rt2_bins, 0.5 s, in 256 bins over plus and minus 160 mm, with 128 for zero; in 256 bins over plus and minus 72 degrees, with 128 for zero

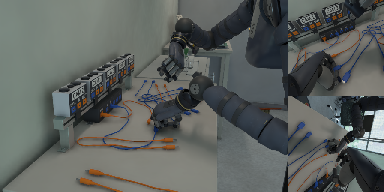R 413 -28 141, 66 25 -71, -56 79 -24, 12, tips 17 28 107, 17 66 108, 7 44 74, -9 40 66, -21 39 59. L 376 71 -4, 5 -34 -94, -100 -1 -5, 3, tips 18 -33 105, 18 -60 108, 7 -44 68, -10 -41 61, -21 -41 55. Base. Camera 237 956 397, 23 -92 -31, -97 -24 1

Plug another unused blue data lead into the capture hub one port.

0 128 128 124 128 128 128 222 128 128 128 128 128 128 128 128 128 128 128 128 128 128 128 132 123 155 128 128 118 255 128 128 128 128 128 128 128 128 126 128 127 126 128 128 126 128 128 128
